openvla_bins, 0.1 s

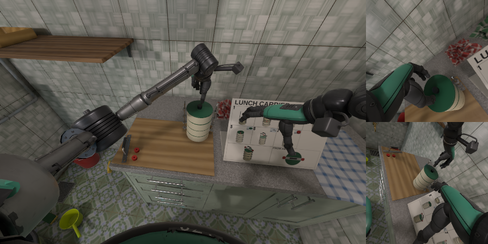R 250 44 415, 0 71 71, -57 -58 58, 96, tips 15 -33 109, 21 126 110, 3 127 111, -13 127 108, -30 122 87. L 87 -114 580, -1 68 73, -13 72 -68, 50, tips 15 -15 125, 24 -79 126, 6 -79 125, -10 -41 66, -22 -39 59. Base. Head 8 45. Camera 1506, 0 -71 -71

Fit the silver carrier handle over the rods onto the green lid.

128 128 128 128 128 128 255 128 128 128 128 128 128 128 128 128 128 128 128 128 128 128 122 128 125 128 132 132 131 128 128 128 128 128 128 128 128 128 128 128 128 128 128 128 128 128 128 128 128
